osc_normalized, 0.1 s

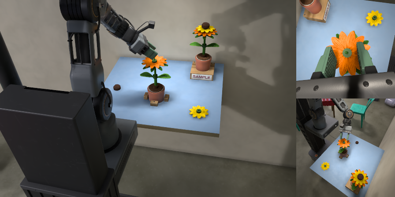R 463 -105 1061, 27 -65 -71, -92 -38 0, 42. Base. Camera -589 -400 1668, 75 24 -62, 25 -97 -6

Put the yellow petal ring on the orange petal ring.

[0.009, -0.073, 0.044, 0.000, 0.000, 0.000, 0.11, 0.000, 0.000, 0.000]
